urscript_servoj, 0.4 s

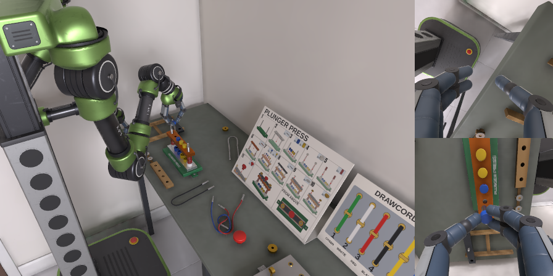R joints -45 8 126 -27 -102 -149, 407 34 957, 0 0 -100, -100 0 0, 7, tips 0 -12 144, 12 12 145, -12 12 146. L joints -1 -51 141 -20 -54 -148, 218 249 810, 0 0 -100, 91 41 0, 33, tips 0 26 146, 12 -25 146, -12 -25 146. Torso joints 594. Base. Camera -43 -1072 1679, 39 72 -57, 87 -50 -4
servoj([-0.7787, 0.1374, 2.2035, -0.4755, -1.7789, -2.5989]) # right
rq_move(242) # right
set_thumb([0.000, -0.012, 0.144]) # right
set_index([0.012, 0.012, 0.145]) # right
set_middle([-0.012, 0.012, 0.146]) # right
servoj([-0.0231, -0.8960, 2.4635, -0.3474, -0.9473, -2.5882]) # left
rq_move(188) # left
set_thumb([0.000, 0.026, 0.146]) # left
set_index([0.012, -0.025, 0.146]) # left
set_middle([-0.012, -0.025, 0.146]) # left
set_torso([0.594])
set_base([0.000, 0.000, 0.0000])

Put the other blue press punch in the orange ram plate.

servoj([-0.7455, 0.1138, 2.1471, -0.4093, -1.7409, -2.5707]) # right
rq_move(255) # right
set_thumb([0.000, 0.000, 0.139]) # right
set_index([0.012, 0.001, 0.141]) # right
set_middle([-0.012, 0.000, 0.141]) # right
rq_move(189) # left
